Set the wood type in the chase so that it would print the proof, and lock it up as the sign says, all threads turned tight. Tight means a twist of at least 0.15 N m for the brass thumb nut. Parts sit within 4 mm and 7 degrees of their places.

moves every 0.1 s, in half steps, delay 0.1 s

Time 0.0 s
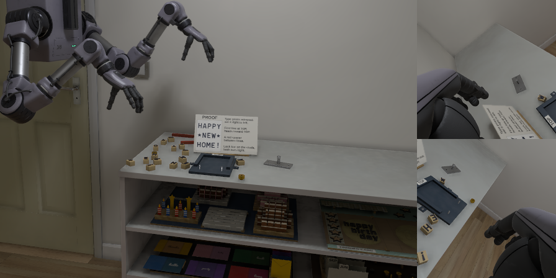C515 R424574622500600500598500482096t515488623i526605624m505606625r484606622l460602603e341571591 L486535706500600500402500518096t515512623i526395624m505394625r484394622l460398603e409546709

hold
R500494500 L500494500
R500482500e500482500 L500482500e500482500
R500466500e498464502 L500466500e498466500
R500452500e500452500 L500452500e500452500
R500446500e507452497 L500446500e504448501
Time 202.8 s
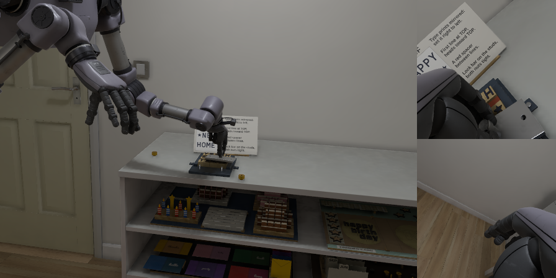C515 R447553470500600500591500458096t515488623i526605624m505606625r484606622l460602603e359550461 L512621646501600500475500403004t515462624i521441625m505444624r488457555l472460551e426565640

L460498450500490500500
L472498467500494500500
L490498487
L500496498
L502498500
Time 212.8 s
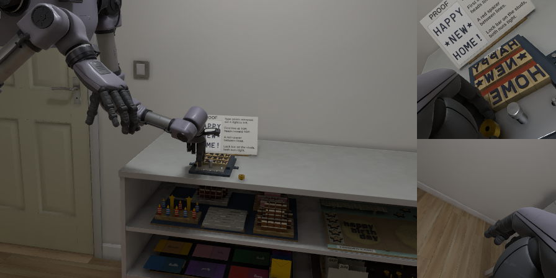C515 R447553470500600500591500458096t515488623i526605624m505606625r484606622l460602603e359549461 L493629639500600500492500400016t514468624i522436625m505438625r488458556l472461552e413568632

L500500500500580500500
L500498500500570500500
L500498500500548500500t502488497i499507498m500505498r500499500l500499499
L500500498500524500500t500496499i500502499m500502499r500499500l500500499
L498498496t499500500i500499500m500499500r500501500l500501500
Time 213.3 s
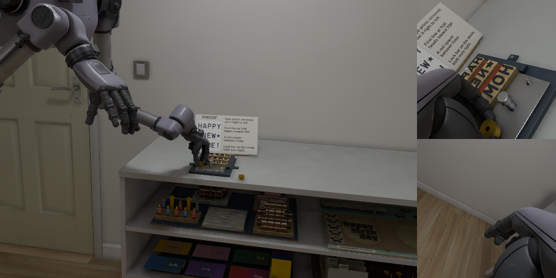C515 R447553470500600500591500458096t515488623i526605624m505606625r484606622l460602603e359549461 L493629639500600500442500418017t515469624i522436625m505438625r488457556l472460551e401566640

L497498494t500501500r500501500l500501501
L497498494500498498500t500501500m500499500
L497496494511498491500t500502500i500501500
L498494496524500483500t500503500i500499500m500499500
L498494500528500481500t500506500i500496499m500496499r500501503l500500502
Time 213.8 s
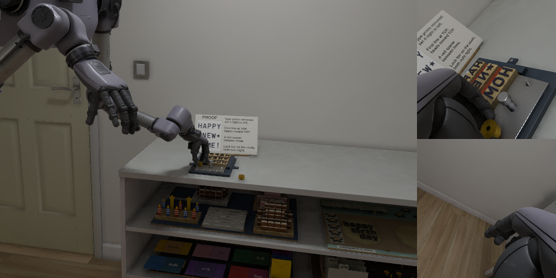C515 R447553470500600500591500458096t515488623i526605624m505606625r484606622l460602603e359549461 L493629639504600506442507419022t514470624i522433626m505434626r488458556l473461552e399566639

L503492506526500481500i500495499m500495499r500501505l500501505
L503494506517500486500i500498500m500497500r500502506
Lt501501500r500501506l500501504
L500500502i500502500l500501503
Li500501500r500500503
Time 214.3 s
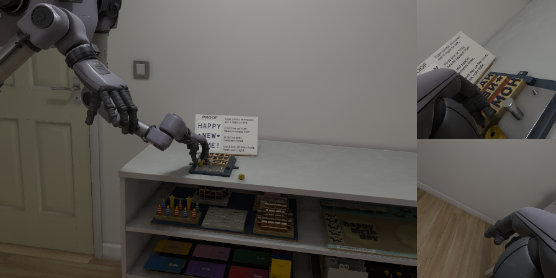C515 R447553470500600500591500458096t515488623i526605624m505606625r484606622l460602603e359549461 L493627640515597521444526422031t515476624i523430625m505430625r489460564l473462558e396567634

hold
hold
L497500512
L495502527
L498502532
L506500532
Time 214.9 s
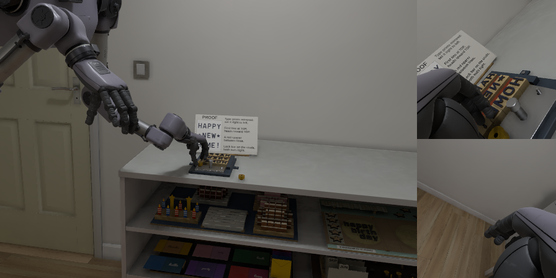C515 R447553470500600500591500458096t515488623i526605624m505606625r484606622l460602603e359549461 L493627642515597521444525421034t515479625i523430625m505430625r489460566l473463559e396566637

L517498524t500495500
L524498517t501494499
L529498505t502493499
L530498495t504494499
L526498483
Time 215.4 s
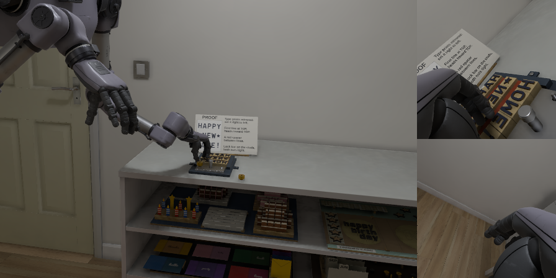C515 R447553470500600500591500458096t515488623i526605624m505606625r484606622l460602603e359549461 L496628648515597521443526422031t511476624i523430625m505430625r489460566l473463559e399566641

L519500476t505501501
L507502473t504504501
L497502472t503506502
L487502475t501507502
L478502484t499506501
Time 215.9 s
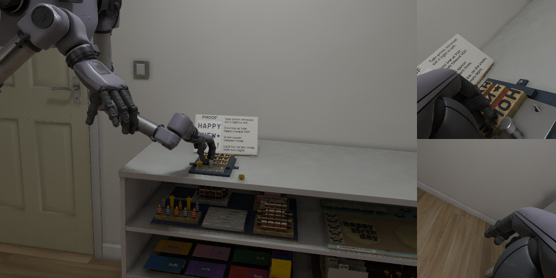C515 R447553470500600500591500458096t515488623i526605624m505606625r484606622l460602603e359550461 L500627643515597521444526422026t518471624i523430625m505430625r489460566l473463559e402567636

L473502495t497505500
L472500505t496504500
L476500515t496502500
L482500522t495500500
L493500529
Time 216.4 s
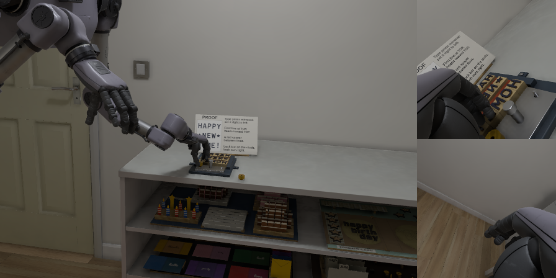C515 R447553470500600500591500458096t515488623i526605624m505606625r484606622l460602603e359549461 L494627641515597521444526421035t517480625i523430625m505430625r489460566l473463559e397567636

L503498530t497496499
L515498524t499494499
L524498517t500493499
L529498507t502494499
L528498497t504496500
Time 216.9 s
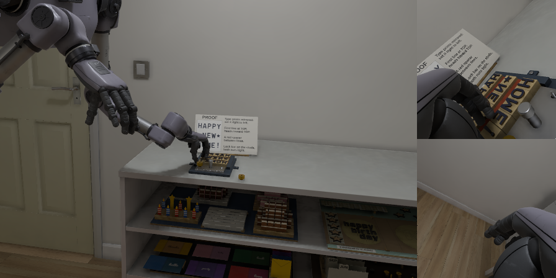C515 R447553470500600500591500458096t515488623i526605624m505606625r484606622l460602603e359549461 L495628648515597521444526422033t511478624i523430625m505430625r489460566l473463559e398566641

L524498485t505497500
L519500476500500500500t506501501
L507504471
L497504472t503505501
L485504476t501506501
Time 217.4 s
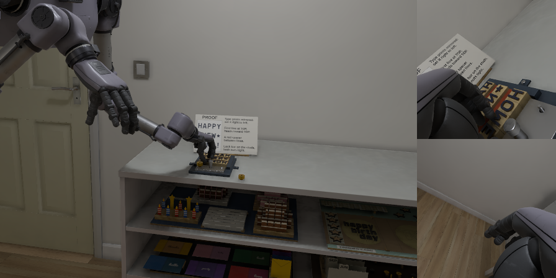C515 R447553470500600500591500458096t515488623i526605624m505606625r484606622l460602603e359549461 L500627644515597521443526422025t516470623i523430625m505430625r489460566l473463559e402567637

L478504482t500509501
L471504493t498509501
L470502505t497509501
L476502515t495506501
L482500522
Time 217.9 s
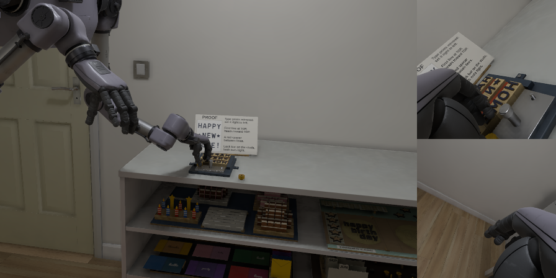C515 R447553470500600500591500458096t515488623i526605624m505606625r484606622l460602603e359549461 L495628641515597521443526422033t519479625i523430625m505430625r489460566l473463559e398567635

L493498527t496498500
L503498528t498496500
L515498523t499494499
L522498516t501494499
L527498505t502493499
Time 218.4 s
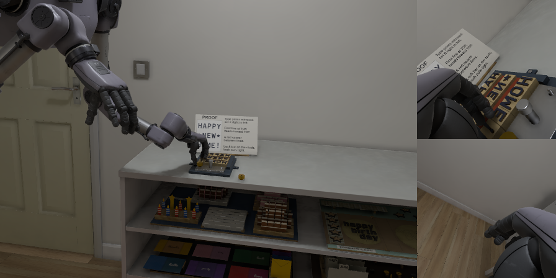C515 R447553470500600500591500458096t515488623i526605624m505606625r484606622l460602603e359549461 L494628647515597521443526422036t512481625i523430625m505430625r489460566l473463559e397566640

L528498495t504494500
L524498485t505495500
L519500476t506499500
L507504471
L499506470t503504501
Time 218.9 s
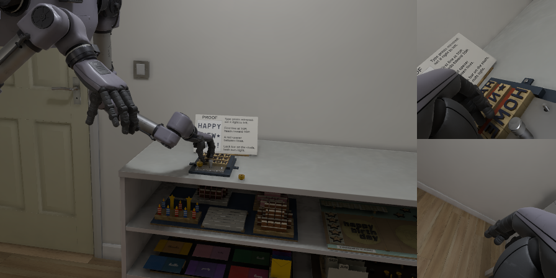C515 R447553470500600500591500458096t515488623i526605624m505606625r484606622l460602603e359549461 L500627646515597521443526422025t514470623i523430625m505430625r489460566l473463559e402567639

L487504477t501507501
L478502484t500508502
L471502495t499506501
L472502503t497506501
L481502506t495504500
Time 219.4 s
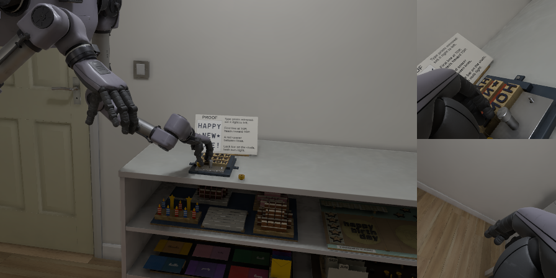C515 R447553470500600500591500458096t515488623i526605624m505606625r484606622l460602603e359550461 L497628640515597521443526422030t520475625i523430625m505430625r489460566l473463559e399567634

hold
Lt496499500
Lt497497500
L498500502
L493500511500496500500t498495499
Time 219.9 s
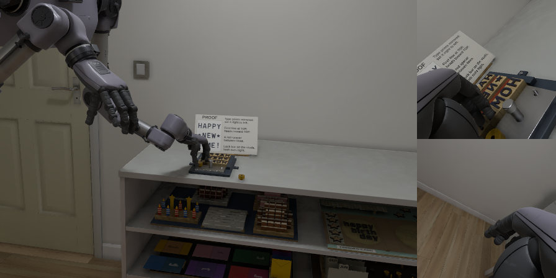C515 R447553470500600500591500458096t515488623i526605624m505606625r484606622l460602603e359549461 L494628641515597521443526422036t515481625i523430625m505430625r489460566l473463559e397567635

L488500519500490500500t498494499
L495498525502488500500
L503496526502490500500t501494499
L513496523500490500500t502494499
L518496518500488500500t503495499
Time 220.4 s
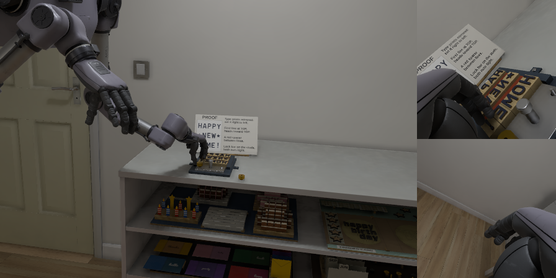C515 R447553470500600500591500458096t515488623i526605624m505606625r484606622l460602603e359549461 L493628646513597522450526417032t512477624i523430625m505430625r489460566l473463559e398567637

L523498507500488500500
L526498499500488500500t504496500
L523500489500488498500t504499500
L518502482500488498500t504501501
L510504479500490500500t503503501
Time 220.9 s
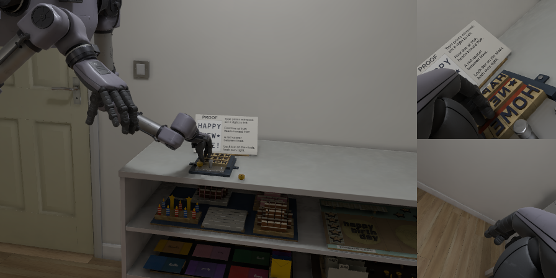C515 R447553470500600500591500458096t515488623i526605624m505606625r484606622l460602603e359549461 L498627647511597524459526413025t515470623i523430625m505430625r489460566l473463559e405567636

L505506475500490500500t502505501
L493506475500488500500t500506501
L483502478500488500500t499506501
L472500487500488502500t498506501
L469500495500490502500t497504500
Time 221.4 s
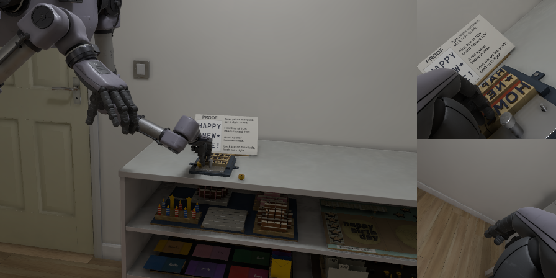C515 R447553470500600500591500458096t515488623i526605624m505606625r484606622l460602603e359550461 L497628641509597525468526409030t518476625i523430625m505430625r489460566l473463559e408569628

L471502507500490500500t496503500
L474502517500488500500t496500500
L483500524500488500500t497498500
L495496527500490500500t498497499
L505496526500490500500t500495499
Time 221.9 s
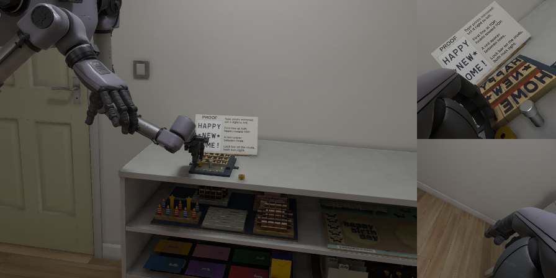C515 R447553470500600500591500458096t515488623i526605624m505606625r484606622l460602603e359549461 L490628644506597525478526406035t513480625i523430625m505430625r489460566l473463559e405569629

L513494523500488500500
L520496514500488500500t502496500
L527496509500490500500t503495500
L530498499500490500500t505496500
L527500487500488500500t505499500
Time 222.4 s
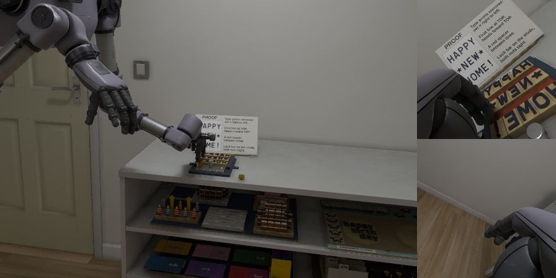C515 R447553470500600500591500458096t515488623i526605624m505606625r484606622l460602603e359549461 L494627649503597526486526404028t512473624i523430625m505430625r489460566l473463559e411568632

L518504478500488500500t504502500
L509504475500488500500t502503501
L499504474500488500500t501505501
L491504473500490500500t499507501
L479504478500494500500t498507501
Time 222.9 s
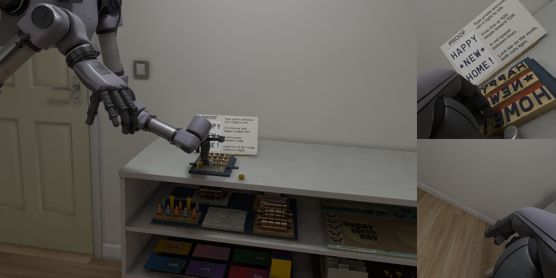C515 R447553470500600500591500458096t515488623i526605624m505606625r484606622l460602603e359550461 L497628644501597526497526404026t519471624i523430625m505430625r489460566l473463559e418568625

L474504483t497507501
L479502494t496506501
L490502499t496503500
Lt497500500
Lt498498500
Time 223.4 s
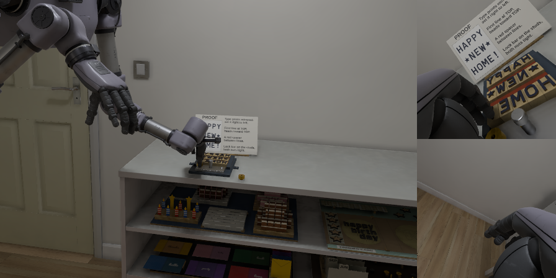C515 R447553470500600500591500458096t515488623i526605624m505606625r484606622l460602603e359549461 L493628641500597526499526403035t515480625i523430625m505430625r489460566l473463559e416569623

L500500498498500500500t500497500
L501502492484500500500t501497500
L503506488470500501500t501496499i500501500m500502500
L503506492474500501500t501494499i500502500
L502506500486500500500t501488497i500505499m500505498r500499498l500499499
L498506504t500498500i500502500m500502500r500499500l500500501
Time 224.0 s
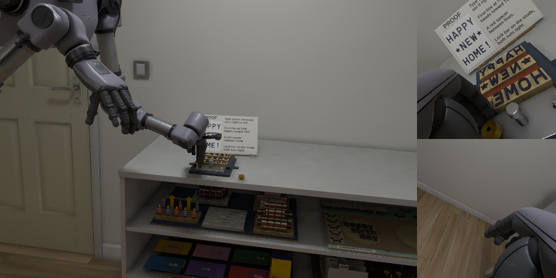C515 R447553470500600500591500458096t515488623i526605624m505606625r484606622l460602603e359549461 L494629639500599511499511401028t515475624i522431625m505432625r489460566l473463559e415569626

L499504506t500499501i500504501r500500501l500500501
Lt500498500i500502500m500501500r500500501
Lt502479493i499511497m500511496r500500498l500500498
Lt504465484i499518493m500518492r500500497
Lt505463481i498520492m500517492r500500497l500500497
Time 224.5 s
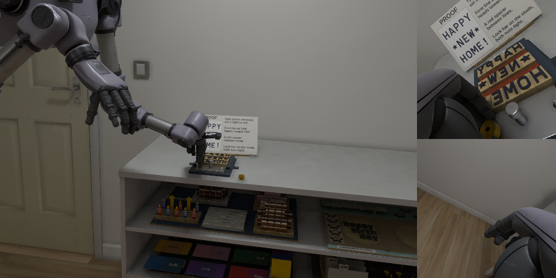C515 R447553470500600500591500458096t515488623i526605624m505606625r484606622l460602603e359549461 L493630639500600509499509400018t515469624i522436625m505437624r489460565l473463559e415569627

L500498502t505464482r500500497
Li498520492r500500497l500500498
Lm500517492r500500497l500500498
Lt506464482r500499497l500500498
L500498502500504500500
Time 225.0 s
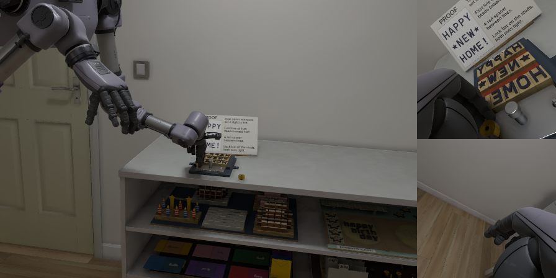C515 R447553470500600500591500458096t515488623i526605624m505606625r484606622l460602603e359549461 L493630639500600509499509400015t514467623i522437625m505438624r489460560l473463555e415569627

L500498502500524500500r500499497l500499498
L500498502500546500500
L498498502500558500500
L500498502500558500500r500499499l500499498
L500498502500536500500
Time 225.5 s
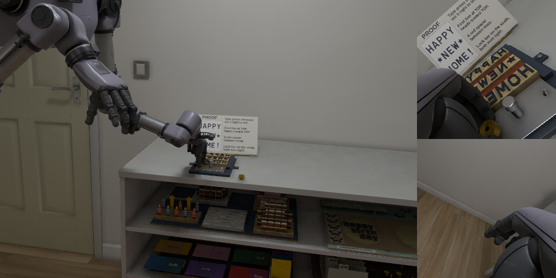C515 R447553470500600500591500458096t515488623i526605624m505606625r484606622l460602603e359549461 L493630639502600508472508404015t515467623i522437625m505438624r488458556l473462553e407568631

L500498502500514498500
hold
hold
L502498502500524500500
L500498502500550500500
